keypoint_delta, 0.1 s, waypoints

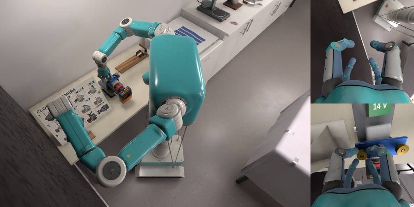R -308 1071 919, 2 100 0, 99 -2 -12, 30, tips 0 -21 123, 22 0 123, 0 22 123, -21 0 123. L -310 803 372, 0 100 0, 28 0 96, 53, tips 0 33 123, 33 0 123, 0 -33 123, -33 0 123. Base. Camera 2064, 4 83 56, 100 -4 0

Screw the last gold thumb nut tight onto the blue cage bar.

R500500500510500499491500501t500505500i495500500m500495500r504500500 L500500500499500496502500505t500500500i500500499m500500500r500500499
